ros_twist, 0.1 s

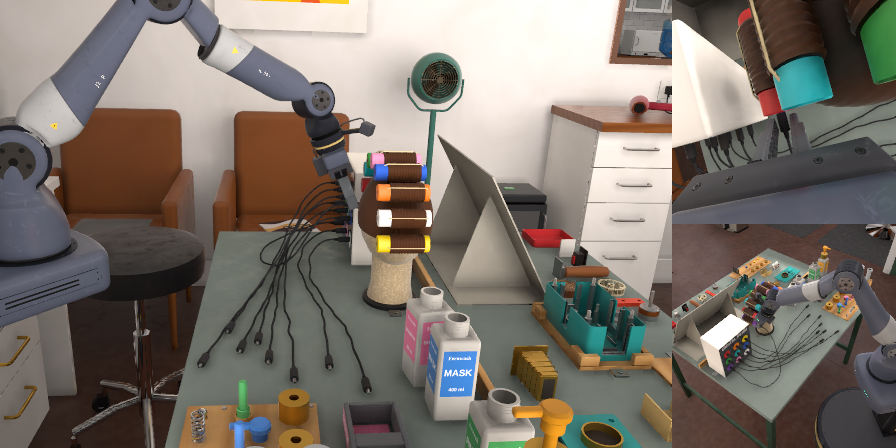R 580 -331 173, 26 -28 -92, -74 -68 0, 19. Base. Camera -439 -1042 545, 76 56 -32, 60 -80 4

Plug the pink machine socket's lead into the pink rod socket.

twist: {linear: {x: -0.028, y: 0.029, z: 0.084}, angular: {x: -0.04, y: 0.01, z: -0.09}}
gripper: {position: 0.019}
cmd_vel: {linear: {x: 0.000, y: 0.000}, angular: {z: 0.00}}
